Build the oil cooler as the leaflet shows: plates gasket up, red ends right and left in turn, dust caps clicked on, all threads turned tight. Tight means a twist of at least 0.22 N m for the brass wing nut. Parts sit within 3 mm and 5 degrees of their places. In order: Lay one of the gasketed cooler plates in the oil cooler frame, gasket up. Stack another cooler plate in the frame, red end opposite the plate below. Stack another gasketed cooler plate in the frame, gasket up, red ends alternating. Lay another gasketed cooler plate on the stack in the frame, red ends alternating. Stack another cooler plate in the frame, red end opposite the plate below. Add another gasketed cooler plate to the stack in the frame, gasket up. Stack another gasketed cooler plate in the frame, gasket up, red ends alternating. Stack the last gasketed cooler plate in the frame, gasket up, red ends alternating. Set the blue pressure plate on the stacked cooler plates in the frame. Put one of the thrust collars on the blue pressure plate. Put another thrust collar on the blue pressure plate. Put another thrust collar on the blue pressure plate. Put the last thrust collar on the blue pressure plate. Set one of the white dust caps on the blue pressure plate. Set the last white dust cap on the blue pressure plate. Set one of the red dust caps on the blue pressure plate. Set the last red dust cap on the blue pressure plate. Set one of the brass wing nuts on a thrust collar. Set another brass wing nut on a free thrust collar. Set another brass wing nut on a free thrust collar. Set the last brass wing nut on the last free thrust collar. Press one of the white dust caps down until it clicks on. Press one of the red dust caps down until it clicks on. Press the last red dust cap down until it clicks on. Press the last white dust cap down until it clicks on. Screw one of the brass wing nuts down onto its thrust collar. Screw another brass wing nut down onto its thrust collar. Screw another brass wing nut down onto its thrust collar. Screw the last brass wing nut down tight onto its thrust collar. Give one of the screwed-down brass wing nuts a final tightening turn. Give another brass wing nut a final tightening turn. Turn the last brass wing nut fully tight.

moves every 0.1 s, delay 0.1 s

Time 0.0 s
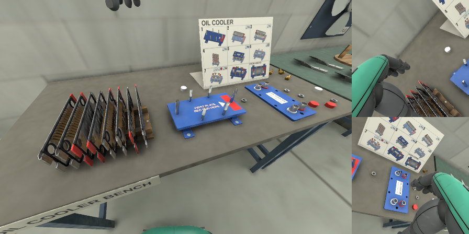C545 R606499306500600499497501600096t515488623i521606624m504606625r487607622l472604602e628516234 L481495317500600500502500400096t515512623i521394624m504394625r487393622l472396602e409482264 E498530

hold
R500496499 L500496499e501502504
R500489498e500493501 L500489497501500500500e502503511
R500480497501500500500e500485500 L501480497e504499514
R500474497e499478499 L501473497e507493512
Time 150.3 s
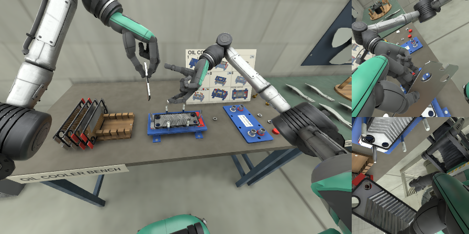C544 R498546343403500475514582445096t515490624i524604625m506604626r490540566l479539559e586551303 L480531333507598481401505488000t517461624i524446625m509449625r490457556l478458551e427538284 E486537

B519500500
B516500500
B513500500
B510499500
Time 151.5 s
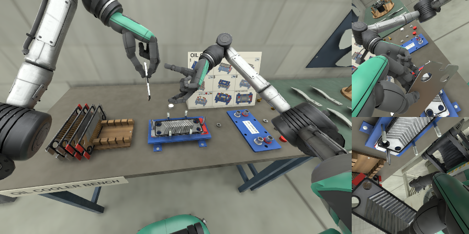C544 R496546343403500475514582444096t515490624i524604625m506604626r490540566l479539559e585551303 L480531333507598481401505488000t517461624i524446625m509449625r490457556l478458551e427538284 E486537

R478500493497499500500
R479501493497499500500
R479501493
R479500493498500500500
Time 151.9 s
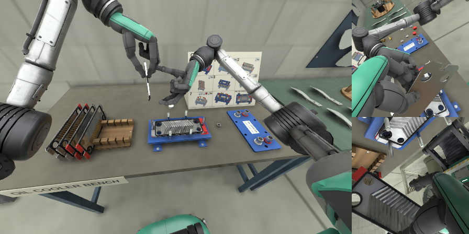C544 R487546340403499474515580441096t515490624i524604625m506604626r490540566l479539559e580553305 L480531333507598481401505488000t517461624i524446625m509449625r490457556l478458551e427538284 E486537

R481499494
R483499495 Lt500478490
R490500497
hold
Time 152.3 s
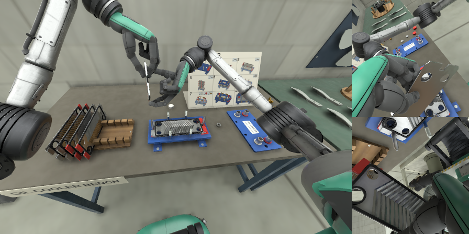C544 R481546338403499474515579440096t515490624i524604625m506604626r490540566l479539559e576553306 L480531333507598481401505488000t517461624i524446625m509449625r490457556l478458551e427538284 E486537

hold
R500499499t500505501i500498501m500498500
Rt500507501i500496501m500496500
Ri500496500
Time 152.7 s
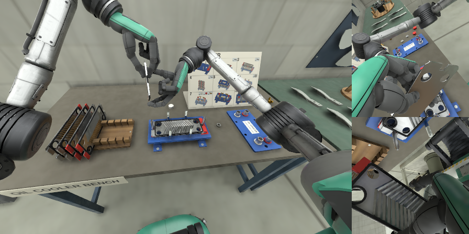C544 R480546338403499474515579440093t515494625i524602626m506602626r490540566l479539559e576553306 L480531333507598481401505488000t517461624i524446625m509449625r490457556l478458551e427538284 E486537

Rt500504500i500497500m500496500
Rt500504500i500497500m500496500
Ri500496500m500496500
Rt500504500m500496500
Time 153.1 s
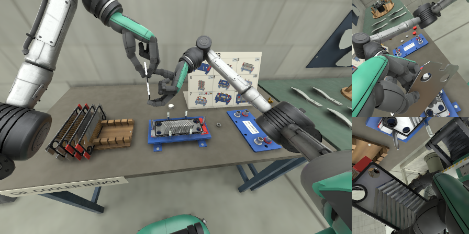C544 R480546338403499474515579440084t515498625i524597626m506597626r490540566l479539559e576553306 L480531333507598481401505488000t517461624i524446625m509449625r490457556l478458551e427538284 E486537

Rt500501500i500501500m500500499
Rt500507501i500499501m500498500r500500499l500500499
Rt500514501i499495501m500494500r500500497l501500497
Rt500519501i499491501m500491500
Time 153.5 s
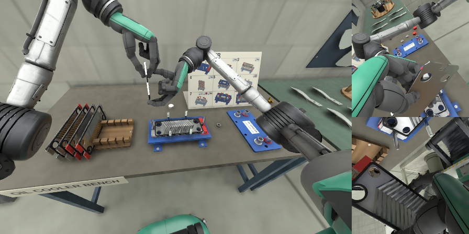C544 R480546338403499474515579440082t515500625i524598626m506597625r490540565l479539558e576553306 L480531333507598481401505488000t517461624i524446625m509449625r490457556l478458551e427538284 E486537

Rt500517501r500500497
Rt501518500i500491501m500490500r500500497l501500498
Rl500500498
Ri500492501m500491500r500500497l500500498
Rr500500497l500500498
hold
Rr500501497l500501498
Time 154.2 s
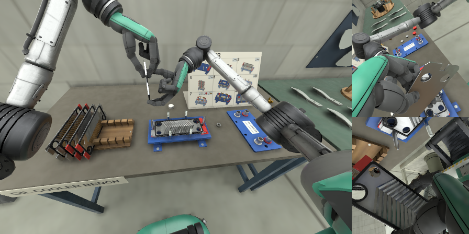C544 R480546338403499474515579440081t515500625i524596626m506596625r490540558l479539553e576553306 L480531333507598481401505488000t517461624i524446625m509449625r490457556l478458551e427538284 E486537

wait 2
Rr499501499l500501499 Lt500489496i499504499m497507497
Lt501500500i500501500m500501500
Lt500501500i500499500m501499500
Rt500517501r500502499l500501499 Lt500501500i500498500m501499500
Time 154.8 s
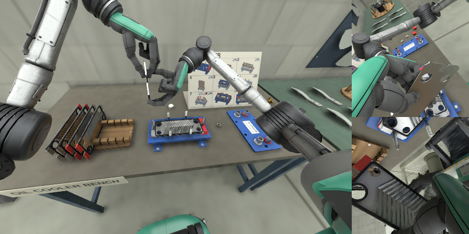C544 R480546338403499474515579440081t515501625i524597626m506596625r490542557l478541552e576553306 L480531333507598481401505488001t517463624i524446625m508448626r490457556l478458551e427538284 E486537

Lt500501499i500497499m500498499
Lt500502499i500497499m500497499
Lt499507500i500493500m500489499r500502504l500501503
R500499500 Li500494501m499491500
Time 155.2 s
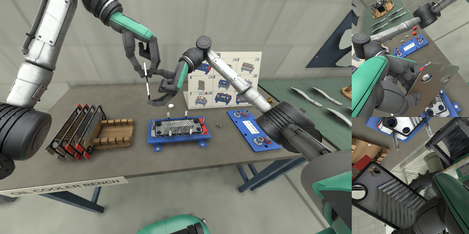C544 R480546338403499474515579440081t515501625i524597626m507596625r490543556l478542551e576553306 L480531333507598481401505488006t517465623i524443624m509445625r490457556l478458551e427538284 E486537

Lt498504501r500502507l501502506
Lm498498501r500500504l500501504
Li499499500r500500504l500500503
Lr500500502l500500502
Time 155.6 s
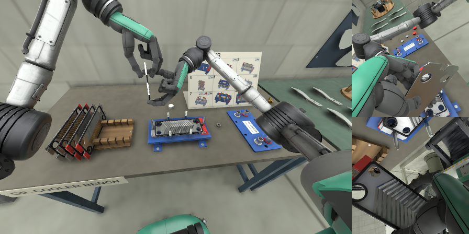C544 R480546338403499474515579440081t515501625i524597626m507596625r490543556l478542551e576553306 L480531333507598481401505488018t515470624i524438625m507437625r490459562l478460557e427538284 E486537

L500500499r500500502e495497499
Lr500500502e492495498
L499497501l501500501
L500493505r500501501e500488501
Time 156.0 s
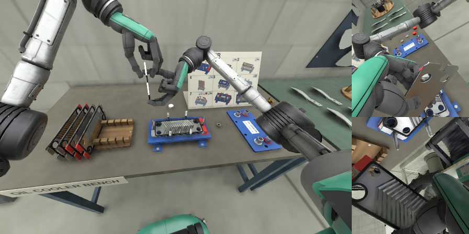C544 R480546338403499474515579440081t515501625i524597626m507596625r490543556l478542551e576553306 L480531333507598481401505488018t515470624i523437625m507436625r490459565l478460558e425537284 E486537

L500486511r500501501e502477502
L498479517l500501501e505464502
L485478515e499462499
L463482506e481469491
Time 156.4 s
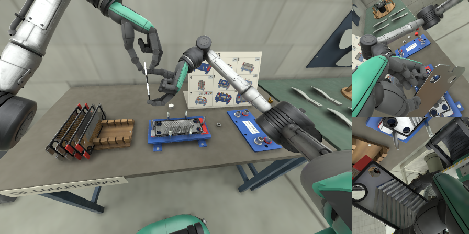C544 R480546338403499474515579440081t515501625i524597626m507596625r490543556l478542551e576553306 L479525339507598480401505488018t515470624i523437625m507436625r490460566l479461559e426524284 E486537

R503501500505496499500 L447495499501499500500m500501500e468487487
R506503501514488496500 L445510496503499500500
R510504502520482494500 L450526497504500500500t500498499
R512504503522480494500e493476508 L455536499504500501500t501493499i500502500m499503499r500500499l501499499
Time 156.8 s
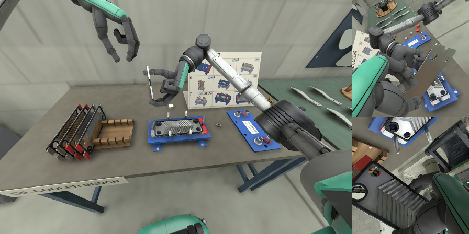C544 R482547338406503467521583449081t515501625i524597626m507596625r490543556l478542551e575551308 L462524339507598482401505487018t515470624i523437625m507437625r490460566l478461560e415522280 E486537

R512504502522481494500e498472507 L458541500504500501500t500499500i500499501m500501500r500500501l501500500
R513504501523481493500e502470505 L459542499505500501500t500495499i500501500m500503499r500500499l501500499
R512504500523481493500e503471504 L457543498506500501500t499502501m500499500r500500501l500500501
R511504500522480494500e504473502 L457543499506500501500
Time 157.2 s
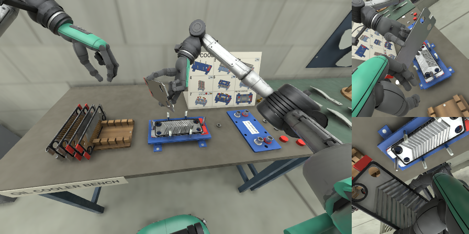C544 R488551338422529445540591491081t515501625i524597626m507597625r490543556l478542551e574538311 L441543339506599490401505488012t515465624i523438625m507439625r490460566l479461559e400535271 E486537

R511505500522480494500e504478501 L457543499505500501500t500501500m500501500r500500501
R511505501523481494500e507478499 L459543500505500501500t500501500i500501500m500501500
R510505500523481494500e508480498 L464541499504500500500
R510505499522481494500e507485498 L472537499503500500500r500500499
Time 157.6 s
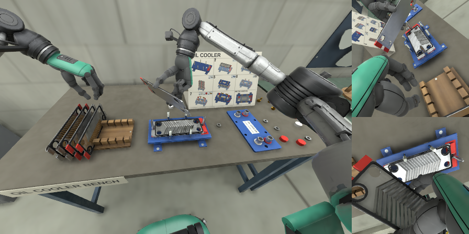C544 R494554338443554439544584533081t515501625i524597626m507597625r490543556l478542551e577528310 L423561339506600498401505488013t515467624i523439625m506440625r490460567l479461560e394543263 E486537

R509507498522481493500 L482532499502500501500
R509507499522481494500 L493525500
R509507498522480494500 L500515500
R509508498522480494500 L501506500
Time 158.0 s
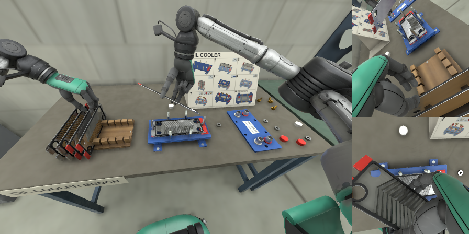C544 R499558338465577446536564568081t515501625i524597626m507596625r490543556l478542551e581526309 L417573339505600500401505488013t515467624i523439625m506440625r490460566l479461560e393547260 E486537

R508509497522481494500
R508510497522481494500
R507511497522481494500
R507512497522482494500
